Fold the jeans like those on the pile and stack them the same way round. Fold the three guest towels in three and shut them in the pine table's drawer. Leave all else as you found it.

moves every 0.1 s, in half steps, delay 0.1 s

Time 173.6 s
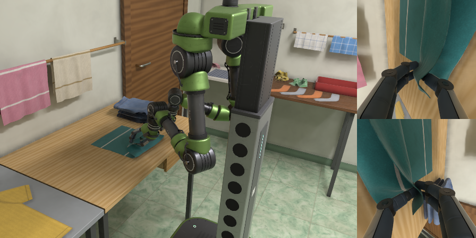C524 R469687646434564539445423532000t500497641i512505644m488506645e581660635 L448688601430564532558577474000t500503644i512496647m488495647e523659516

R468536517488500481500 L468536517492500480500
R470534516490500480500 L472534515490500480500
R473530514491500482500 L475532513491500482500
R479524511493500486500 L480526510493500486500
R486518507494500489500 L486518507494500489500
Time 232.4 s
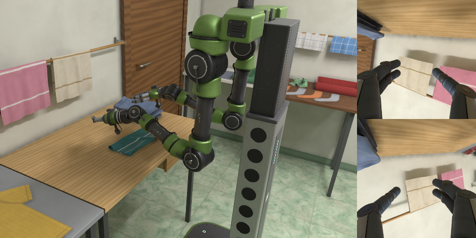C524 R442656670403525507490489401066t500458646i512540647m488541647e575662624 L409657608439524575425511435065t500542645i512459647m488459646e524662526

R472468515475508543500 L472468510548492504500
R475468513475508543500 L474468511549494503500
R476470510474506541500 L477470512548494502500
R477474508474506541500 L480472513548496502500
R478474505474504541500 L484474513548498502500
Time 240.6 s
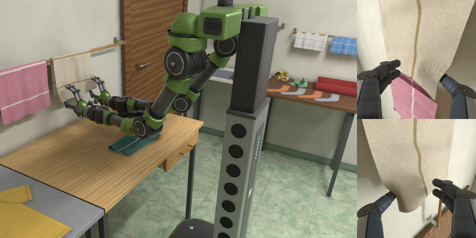C524 R379645688431440540552420469065t500458646i512540647m488541647e509649641 L356644644428439533445580525065t500542645i512459647m488459646e470649565

L505496497
hold
hold
hold
hold
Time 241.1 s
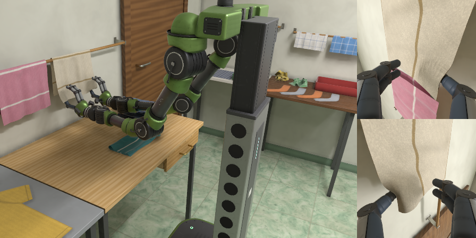C524 R379645687431439540552420469065t500458646i512540647m488541647e511649641 L357644644428439533445579525065t500542645i512459647m488459646e471650564

hold
L504496498
hold
hold
hold
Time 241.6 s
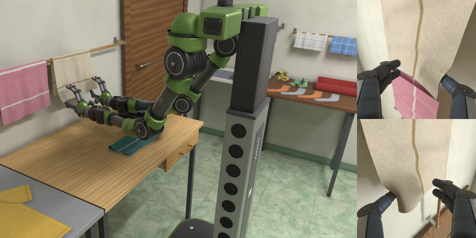C524 R379645687431439540552420469065t500458646i512540647m488541647e511649641 L357644644428439533445579525065t500542645i512459647m488459646e471650564

hold
R502498499t500503500i500497500m500497500 Lt500497500i500503500m500503500
R502500499t500506499i500495500m500495500 L501500497t500494500i500505500m500505500
R502502499t500503500i500497500m500497500 Lt500497500i500503500m500503500
R502502499t500505500i500496500m500496500 L502502499t500495500i500504500m500504500
R502502499t500514498i500489499m500489499 L502502499t500486498i500511499m500511499
R502502499t500505500i500495500m500495500 L502502499t500495500i500505500m500505500
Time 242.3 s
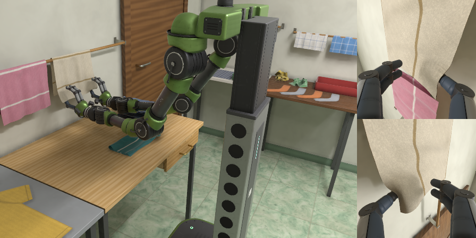C524 R379645687431439540552421469055t500464645i512536647m488536647e510649641 L357644643428439533445579525055t500536645i512464647m488464647e471650564

R502504499t500503500i500495500m500495500 L502502499t500497500i500505500m500505500
Rt500504500i500496500m500496500 L502502499t500496500i500504500m500504500
R503504501t500502500i500497500m500497500 L502502499t500498500i500503500m500503500
Rt500505499i500496499m500496499 L502502499t500495499i500504499m500504499
R502502499t500513497i500489498m500489498 L502502499t500487497i500511498m500511498
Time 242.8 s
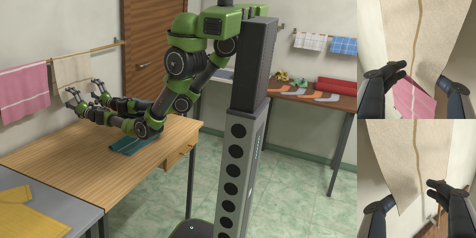C524 R379646687431439540552421469038t500473645i512528646m488528646e510649641 L357646644428439533445579525039t500528645i512472646m488472646e471650564

R502502499t500503500i500496500m500496500 L500502500t500497501i500504501m500504501
R502502499t500501501i500497501m500497501 L500502500t500498502i500503501m500503501
R502502499t500500501i500499501m500500501 L502502499t500500501i500501500m500501500
R500502500t500511497i500492498m500492498 L502504499t500488496i500510497m500510497
R500504500t500503501i500496500m500496500 L502504499t500495500i500505500m500504500
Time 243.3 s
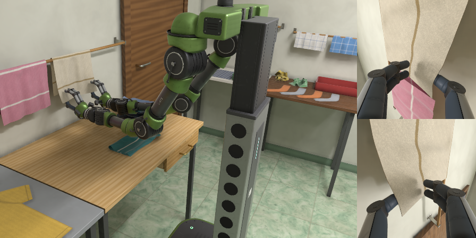C524 R379647687431439540552421469026t500479645i512522646m488522646e510649641 L357647644428439533445579525026t500521645i512478646m488478646e471649565

Rt500502502i500496501m500496501 Lm500502501
R502502499t500500502i500498501m500498501 L502502499t500500503i500502502m500501502
R502502499t500503501i500496501m500496501 L502502499t500498501i500504501m500503501
R502502499t500505500i500495500m500495500 L502502499t500495500i500505500m500504500
R502502499t500505500i500495500m500495500 L502502499i500505500m500505500
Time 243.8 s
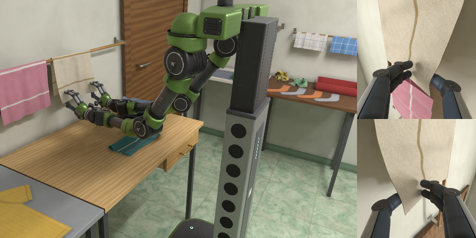C524 R379648687431439540552421469014t500485646i512515647m488516647e509648642 L356648644428439533445579525013t500515646i512485647m488484647e470649565

R502502499t500504499i500497499m500497499 L502502499t500498499i500502499m500502499
Rt500513494i500489496m500489496 Lt500491496i500507497m500507497
Rt500521489i500483493m500483493 Lt500485493i500512495m500512495
Rt500517491i500486494m500486494 Lt500482491i500514494m500514494
Rt500515492i500487494m500488494 Lt500484491i500514494m500514494
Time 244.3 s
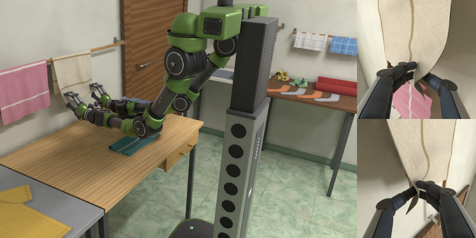C524 R379649687431439540552420469000t500495642i512507645m488507644e508648642 L356648644428439533445579525000t500505642i512493644m488492644e470649565

Rt500519489i500484492m500484492 Lt500482489i500516492m500515493
Rt500519488 Lt500482489m500515493
Rt500519488i500483491 Lm500515493
Rm500484492
Lt500482489
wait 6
R510488497 L508490494
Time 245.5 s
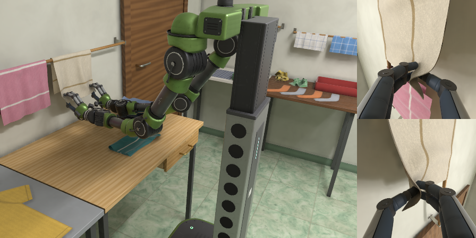C524 R379649687431439540552420469000t500496642i512506644m488506644e508648642 L356648644428439533445579525000t500504641i512495644m488493644e470649565

R518478495499500498500 L515482490499500498500
R530464489 L525468483
R539452484496500497500 L534456478500500496500
R544444480 L540448477
R545442479498498496500 L542444476498500496500
